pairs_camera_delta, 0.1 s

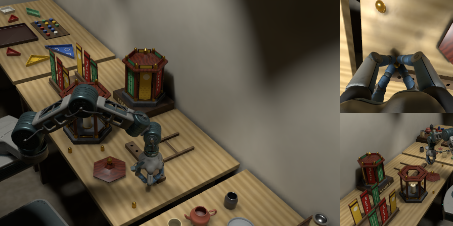R -87 286 1643, -8 79 60, -5 -61 79, 10, tips 0 -14 157, 15 0 157, 0 15 157, -14 0 156. Base. Camera 1269, 8 -80 -60

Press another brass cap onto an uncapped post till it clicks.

position x=-10 y=-46 z=-20 grip=-10 thumb thumb_x=+0 thumb_y=+20 thumb_z=-12 index index_x=-29 index_y=+0 index_z=-20 middle middle_x=+0 middle_y=-31 middle_z=-21 ring ring_x=+28 ring_y=+0 ring_z=-19 | base forward=+0 left=+0 turn_left=+0.0
